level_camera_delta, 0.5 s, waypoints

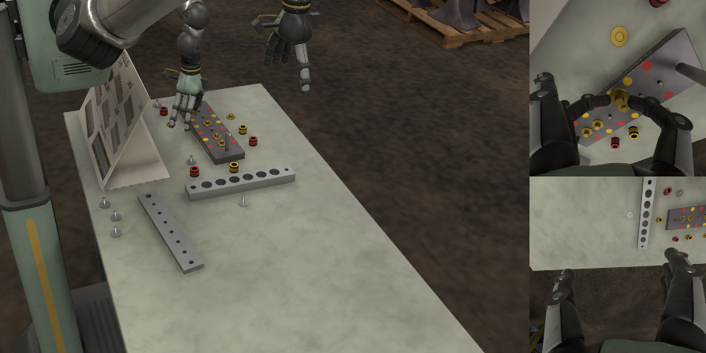R 89 591 1173, 0 100 0, -41 0 91, 126, tips 0 -75 145, 23 74 147, 0 74 147, -23 74 147. L -175 946 1563, 0 100 0, 36 0 93, 21, tips 0 22 129, 23 -92 138, 0 -17 131, -23 -82 143. Base. Camera 1008, 3 60 80, 100 -6 0

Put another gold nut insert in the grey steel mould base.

R500500500 L521497527500540500485t500497498i500499500m500505497r500500500 B500500500
